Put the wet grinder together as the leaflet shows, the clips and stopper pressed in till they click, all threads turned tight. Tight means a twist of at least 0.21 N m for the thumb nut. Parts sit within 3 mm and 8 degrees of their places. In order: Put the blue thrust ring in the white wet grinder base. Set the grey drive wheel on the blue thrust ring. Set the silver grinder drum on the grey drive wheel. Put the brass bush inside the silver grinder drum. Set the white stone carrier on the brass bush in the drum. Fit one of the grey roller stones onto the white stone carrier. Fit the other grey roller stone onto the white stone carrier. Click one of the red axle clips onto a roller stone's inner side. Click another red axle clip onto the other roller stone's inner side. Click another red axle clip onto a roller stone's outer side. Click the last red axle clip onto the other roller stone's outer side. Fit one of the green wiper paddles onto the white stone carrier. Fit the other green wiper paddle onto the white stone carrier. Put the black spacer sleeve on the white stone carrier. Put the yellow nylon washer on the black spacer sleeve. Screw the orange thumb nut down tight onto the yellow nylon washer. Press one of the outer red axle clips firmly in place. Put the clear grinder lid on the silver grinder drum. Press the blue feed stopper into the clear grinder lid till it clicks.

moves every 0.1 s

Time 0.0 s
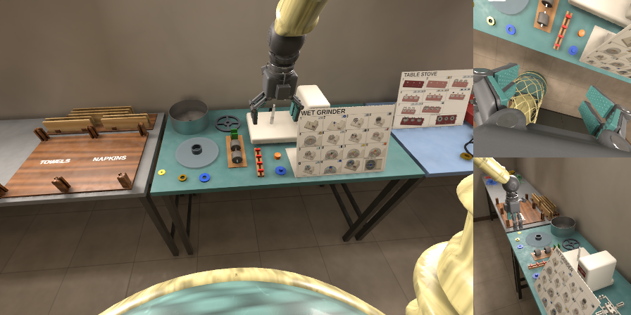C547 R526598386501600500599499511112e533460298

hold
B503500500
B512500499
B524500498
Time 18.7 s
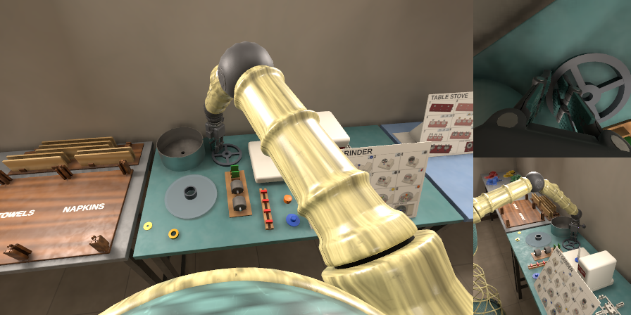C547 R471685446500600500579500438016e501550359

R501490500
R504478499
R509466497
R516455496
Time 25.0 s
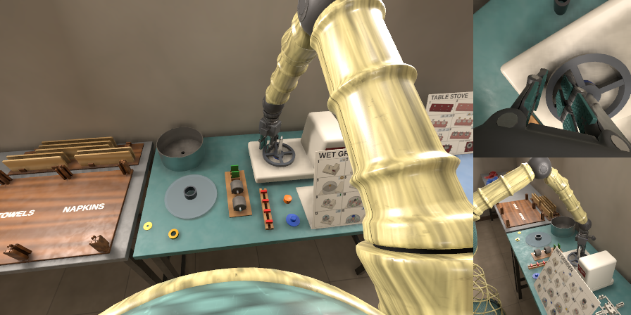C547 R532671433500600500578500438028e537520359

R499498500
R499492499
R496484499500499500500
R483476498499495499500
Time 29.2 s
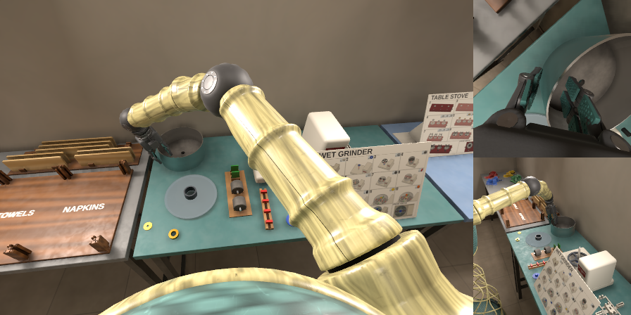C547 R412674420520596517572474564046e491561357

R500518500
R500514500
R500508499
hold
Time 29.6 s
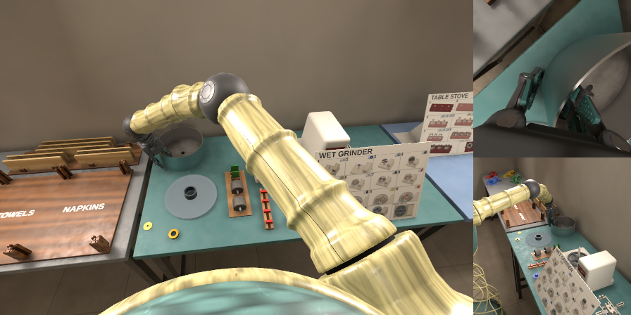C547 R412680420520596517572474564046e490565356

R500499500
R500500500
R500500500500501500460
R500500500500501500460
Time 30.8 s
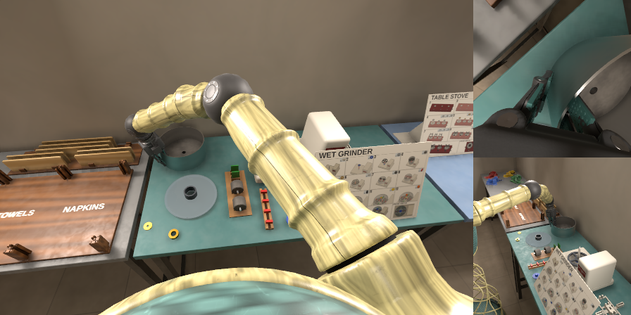C547 R411681420516598514573478565013e492566357

R501487501
R502480501
R504475499504500496500
R512465497
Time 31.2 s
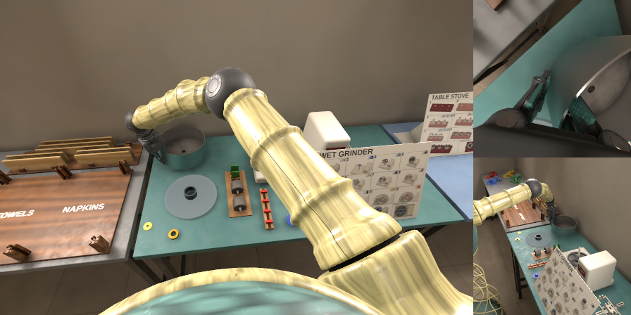C547 R412677420516598514573479565017e494562357

R523462496e514459500
R534462496e522455501
R540465495e524454499
R542466494e525457499
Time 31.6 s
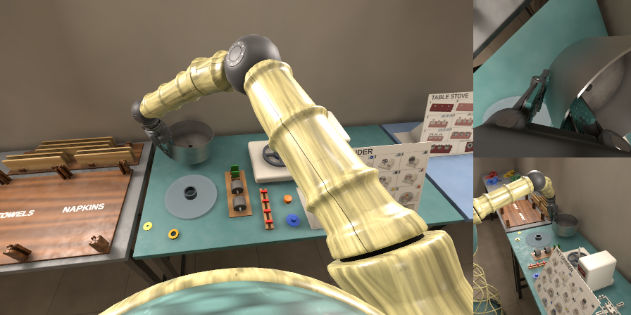C547 R425664418515598514573479565019e507545360

R543467494e525458497
R544469494
R545469494
R546470493
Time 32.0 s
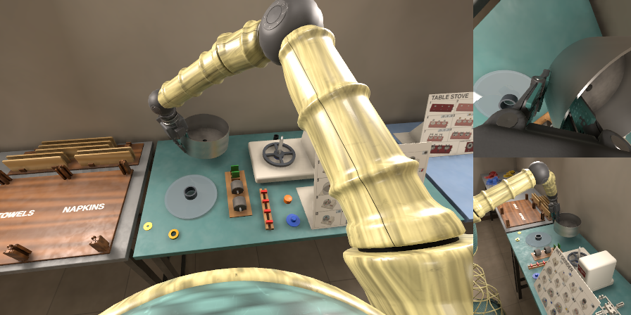C547 R444654416515598514573480565019e523530360

R545470494e525466491
R545471494
R545472494
R546472494
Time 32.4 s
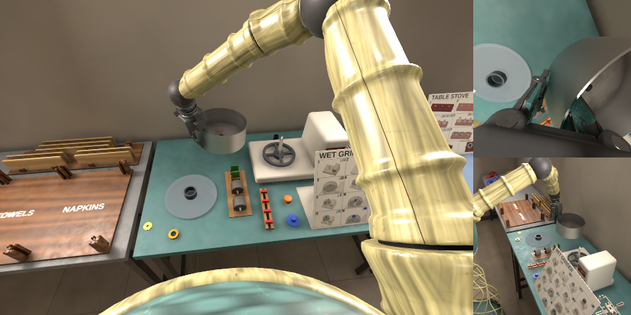C547 R463644413515598514573480565019e540518357

R545471494e525469485
R545471494e526472485
R545472494
R546473494
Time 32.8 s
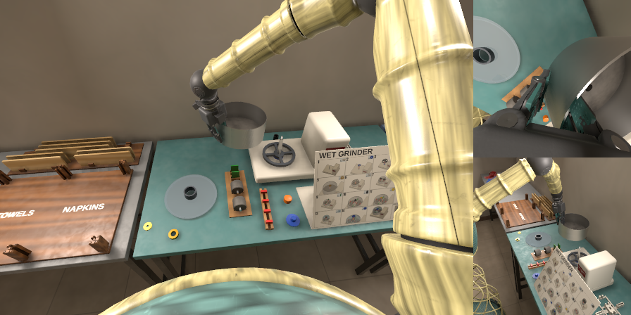C547 R483635411516598514573479565019e558508352

R545473493e525474481
R545474493e526477481
R546476494
R548482494
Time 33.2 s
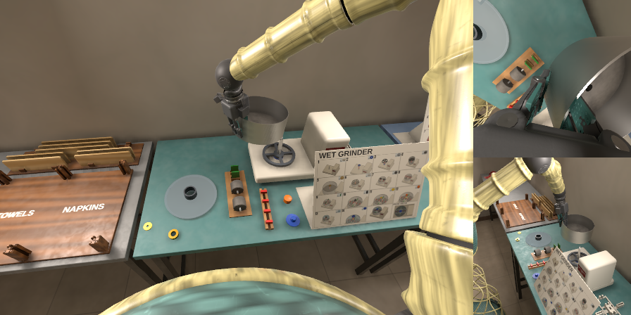C547 R500628409516598513573479565019e575502345

R548488493e524484481
R545498493504500495500e521491486
R540508494
R527511496
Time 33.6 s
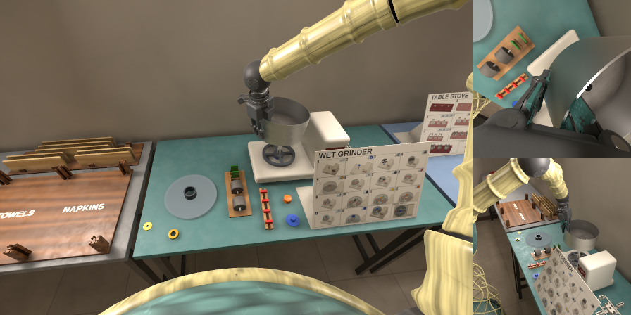C547 R522628406515598514573480565019e590501340

R514508497
R504501498
hold
hold
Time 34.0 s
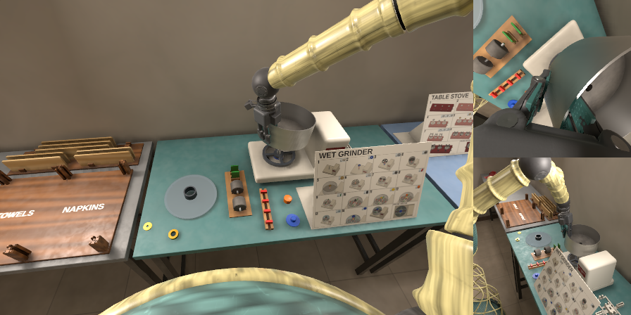C547 R527632406515598513573480565019e593502340

R499493499506500494500
R499494499507500493500
R499493499506500493500
hold
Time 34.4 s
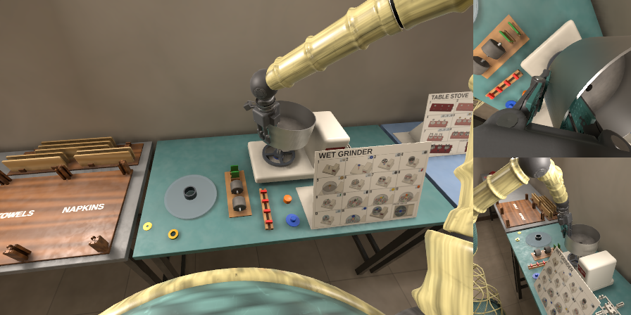C547 R527632406518597516573476564019e590500340

R499493498505500494500
hold
R499494499505500494500
hold
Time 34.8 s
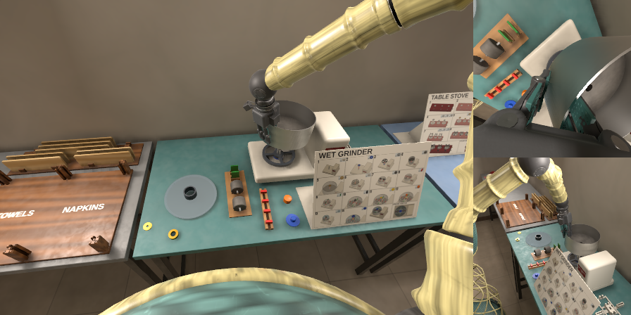C547 R527632406519597516573475564019e589500340

hold
R498497497506500494500
R497501496508500493500e489498503
R496504496507500492500e486500505
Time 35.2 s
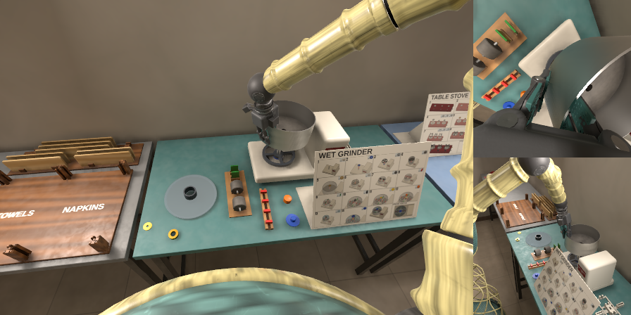C547 R527634406520596519572473564019e588501341

R497505497506500493500e480495503
R498505498e479493502
R499504498e481494502
R499503498e481494502
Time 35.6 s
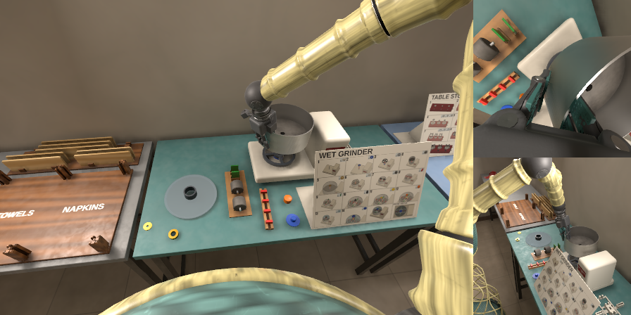C547 R526639405522595521571470563019e586503343

R499502498e481493501
R499499498e482491500
Re484490499
Re485489498
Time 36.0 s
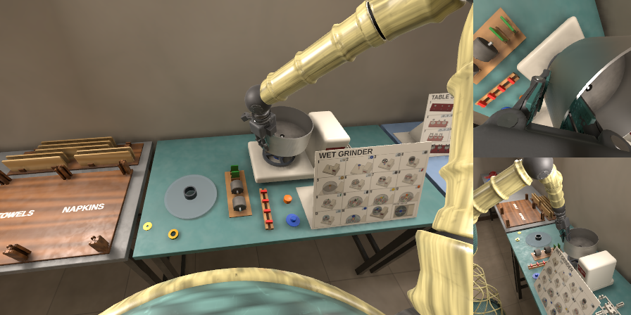C547 R526641405522595521571469563019e585504344

Re485490498
R499493499e486489497
Re484490498
R499493499505500494500e485488497
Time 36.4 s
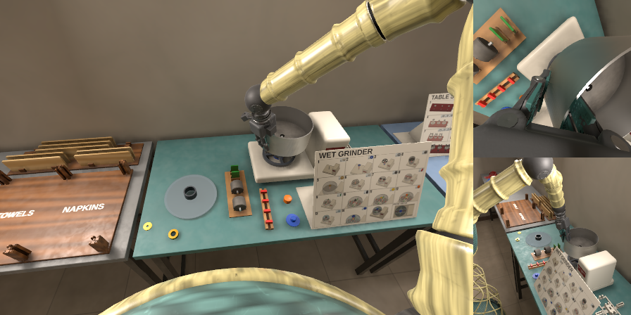C547 R526641405522595521571469563019e585504344

Re484489498
Re485490497
Re486490497
Re486490497
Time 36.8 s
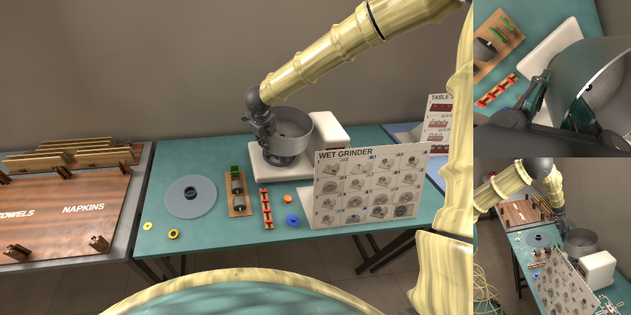C547 R526641405523595521571469563019e585504344

Re484490498
Re484490498
R498494498e485490498
R498495497504500495500e486491498
R498498497e485492499
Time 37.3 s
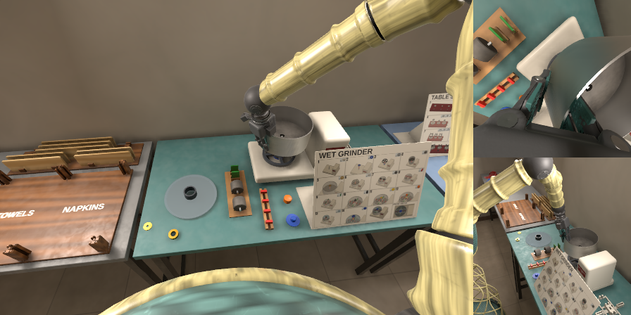C547 R526641405523595521571469563019e585504344

R498500498e484493501
R498503498e482494502
R498507498e481496504
R499511498504500495500e480498505
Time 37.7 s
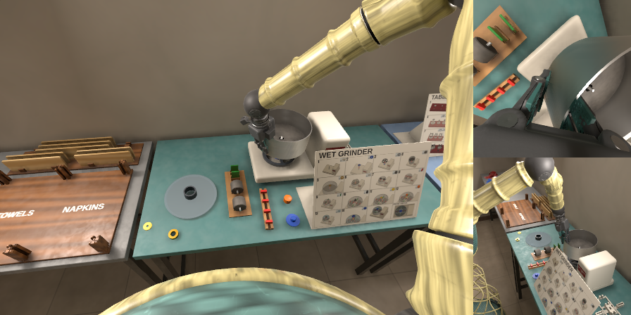C547 R525645405523595521571469563019e584506346

R499512499e479499506
R499513499e478500507
R499512499e478499506
R499511498e478500506
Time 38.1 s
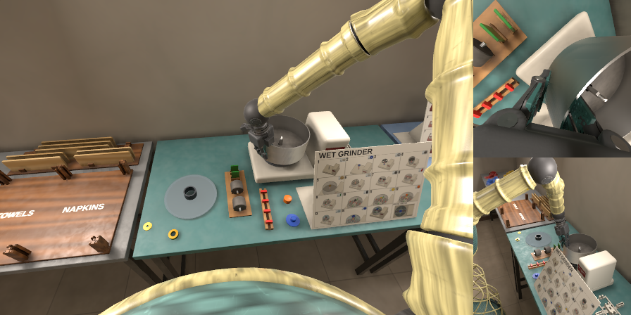C547 R526653405522595521571469563019e581511350

R499510497e479499505
R499505498e480496503
Re482493501
Re485491499
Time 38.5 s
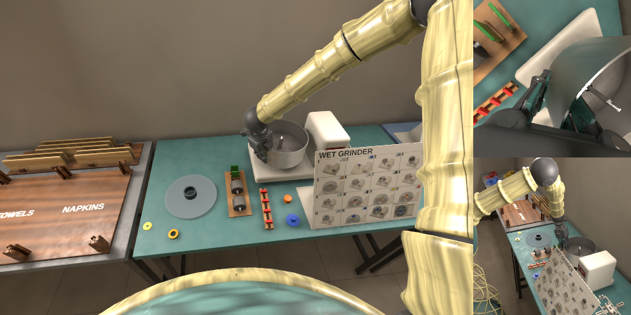C547 R526659405523595521571469563019e580513352

R499493498e485491499
Re484490498
Re484491499
Re485490498
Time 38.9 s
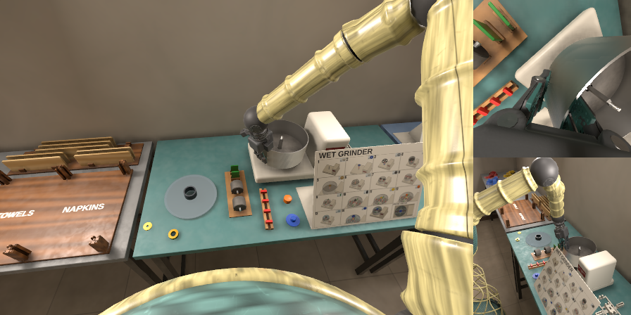C547 R526659405523595521571469563019e580513352

R498495498e484491499
R499499498e483494501
R499502498e483496502
R498503499e483496502
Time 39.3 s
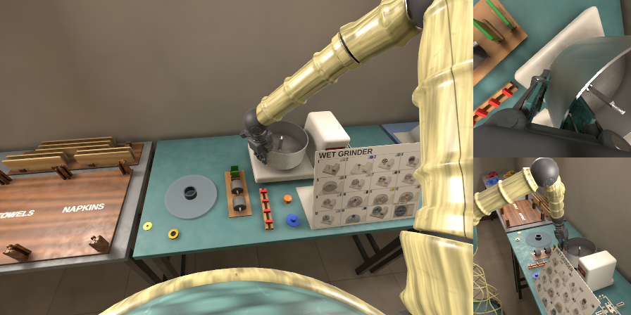C547 R526661405523595521571469563019e579515353

R498501499e483496502
R499499498e484494501
R499497498e484494501
Re486493500
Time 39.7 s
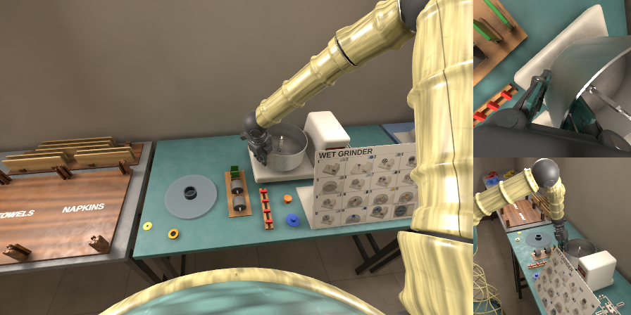C547 R526663405523595521571468563018e578516354

Re487492499
Re487492499
R499495499e487492499
Re487492499
Re487492499
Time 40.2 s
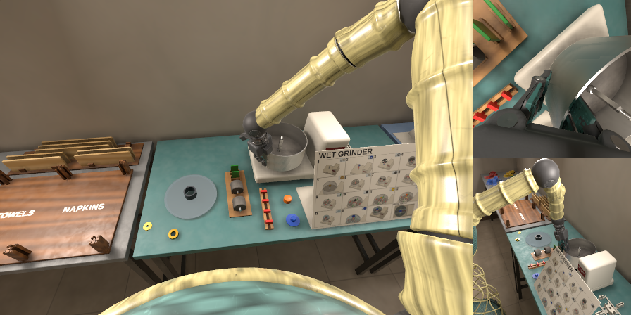C547 R526664405523595521571468563017e578516354

R500500499500500501528e487492498
hold
hold
hold
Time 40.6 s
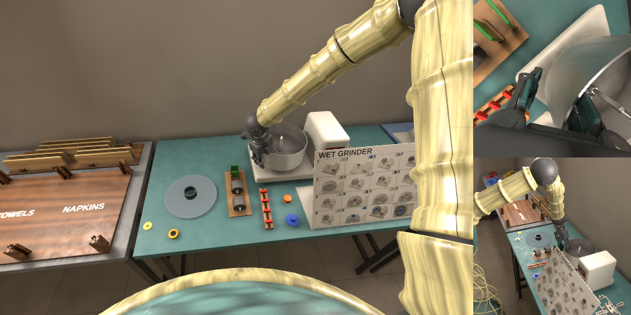C547 R526663405521596520572471563046e576514354

R499497501
R500490500500500499500
R501480499
R500470499e509483488
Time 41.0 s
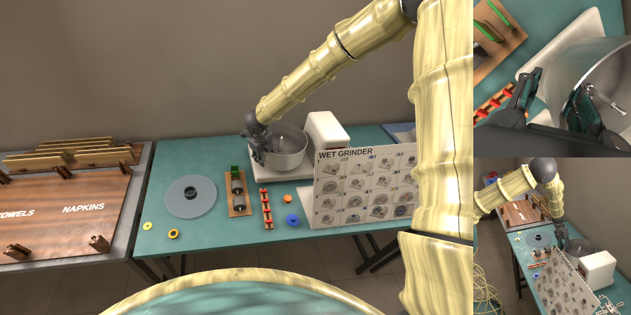C547 R526659405523595521571469563046e575511352

R499464500e512481486
R500463500e512480484
R494468495e507482486
R479477483499500501500e497486491
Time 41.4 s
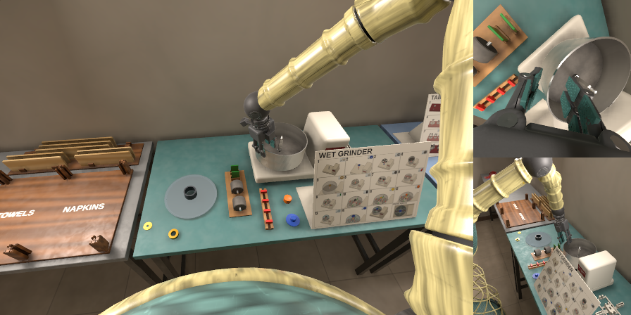C547 R525645404522595521571469563046e580503346

R465489472498500502500e486490497
R457503465497500503500e477497503
R454512463496500504500e472502507
R454517462496500504500e471506510
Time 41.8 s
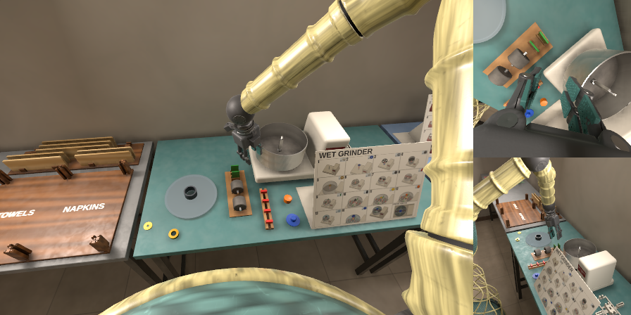C547 R508644391519597518572474564046e571501346

R454518461496500504500e470509511
R453518461496500504500e468510511
R453517462496500504500e467510510
R454518461496500504500e466512510
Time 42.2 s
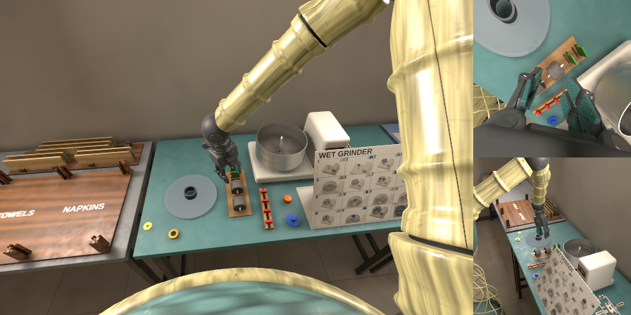C547 R488652374514598512573482565046e556504350

R454518462496500505500e466513509
R454518461496500505500e464514508
R454517462496500504500e463515506
R454517462496500504500e461517505
